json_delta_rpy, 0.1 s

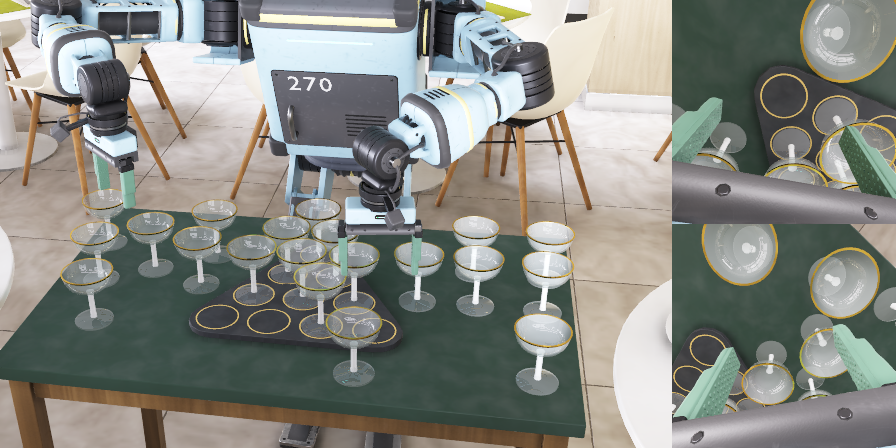R 500 -335 222, 0 -1 -100, -65 -76 1, 85. L 587 156 161, 0 0 -100, 16 -99 0, 106. Base. Camera 1907 310 960, -87 -15 -48, -17 99 -1

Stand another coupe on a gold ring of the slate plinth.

{"right": {"position": {"x": -2.5, "y": -5.1, "z": -5.0}, "grip": 0.97}, "left": {"position": {"x": 1.7, "y": 10.1, "z": -0.9}, "rotation": {"roll": 0.0, "pitch": 0.0, "yaw": 1.0}}}
